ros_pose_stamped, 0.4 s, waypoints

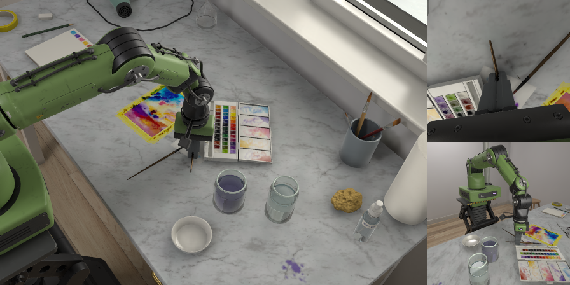R 514 -29 20, -2 -2 -100, -75 67 0, 4. Camera 5 -672 1050, 43 48 -77, 79 -61 6
pose: {position: {x: 0.5137, y: -0.0294, z: 0.0202}, orientation: {x: 0.409, y: -0.913, z: 0.004, w: 0.012}}
gripper: {position: 0.0043}

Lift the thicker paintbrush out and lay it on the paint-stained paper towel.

pose: {position: {x: 0.5137, y: -0.0301, z: 0.0169}, orientation: {x: 0.409, y: -0.913, z: 0.004, w: 0.012}}
gripper: {position: 0.0004}
